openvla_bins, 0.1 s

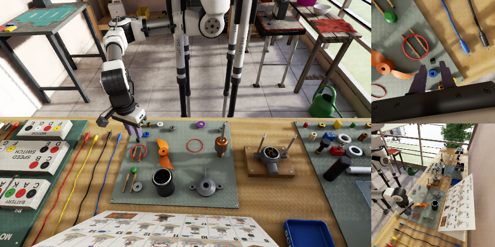R -183 34 697, 5 67 74, -90 -28 32, 28. Base. Camera 582, -6 -67 -74

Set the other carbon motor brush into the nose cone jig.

128 131 131 128 123 123 65 128 128 128
